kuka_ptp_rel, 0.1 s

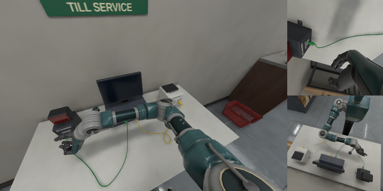R joints 66 17 -82 109 -119 51 22, 441 248 195, 28 95 -11, -19 -6 -98, 26, tips 14 26 125, 24 67 125, 6 67 126, -10 40 66, -21 39 59. Torso joints 760. Base. Camera 131 -33 648, 68 -28 -68, -38 -92 0

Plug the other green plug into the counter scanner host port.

END
